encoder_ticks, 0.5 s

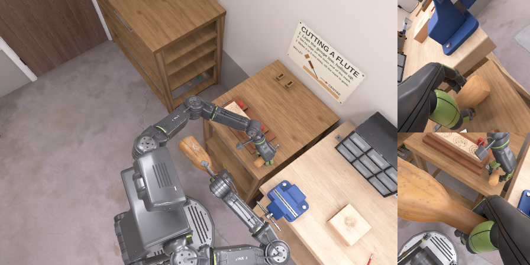R joints 81 20 -77 134 71 -89 98, 266 46 1039, -39 17 -90, 88 34 -32, 0, tips 13 49 119, 21 43 122, 6 35 117, -11 44 118, -27 46 108. L joints 69 33 -81 76 92 -49 -42, 564 88 887, 12 2 -99, -26 97 -1, 29, tips 15 -25 124, 24 -71 125, 6 -67 125, -10 -41 58, -22 -41 52. Torso joints 463. Base. Camera 107 -254 2278, 14 39 -91, 93 -37 -2
2970,2274,1175,3567,2858,1034,3162,0,13,49,119,21,43,122,6,35,117,-11,44,118,-27,46,108,2831,2419,1124,2918,3090,1496,1574,29,15,-25,124,24,-71,125,6,-67,125,-10,-41,58,-22,-41,52,463,0,0,2048

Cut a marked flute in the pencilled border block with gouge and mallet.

2964,2283,1181,3571,2857,1045,3158,0,22,78,100,16,12,100,5,35,117,-11,43,119,-26,46,108,2901,2497,1137,3027,3144,1420,1622,12,22,-74,98,20,-43,115,5,-42,113,-11,-42,56,-22,-42,51,463,0,0,2048
